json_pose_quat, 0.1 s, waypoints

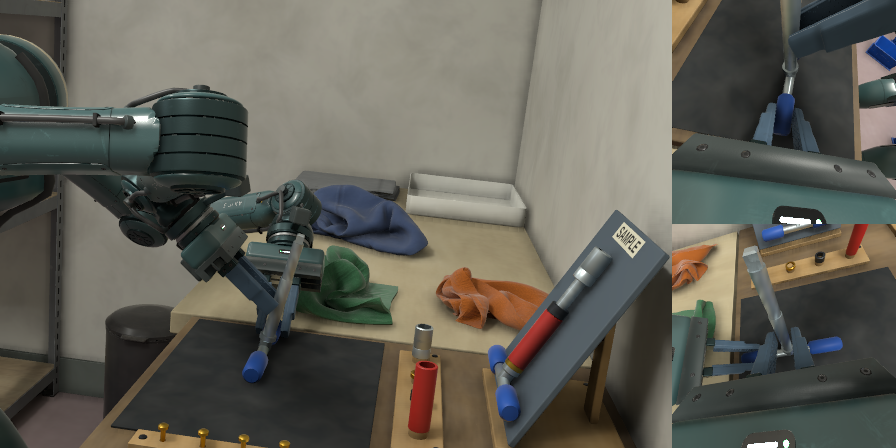R 444 -40 80, 74 -14 -65, -19 -98 0, 21. L 458 28 19, -15 -72 -67, -98 20 0, 23. Base. Camera 379 -1041 420, 14 96 -23, 99 -12 10
{"right": {"position": [0.444, -0.040, 0.080], "rotation": [0.039, 0.905, -0.088, 0.415], "gripper": 0.021}, "left": {"position": [0.458, 0.028, 0.019], "rotation": [0.313, 0.578, -0.709, 0.256], "gripper": 0.023}, "base": [0.000, 0.000, 0.000]}

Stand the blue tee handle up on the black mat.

{"right": {"position": [0.427, -0.053, 0.089], "rotation": [0.041, 0.908, -0.089, 0.408], "gripper": 0.046}, "left": {"position": [0.460, 0.030, 0.019], "rotation": [0.316, 0.577, -0.709, 0.254], "gripper": 0.000}}
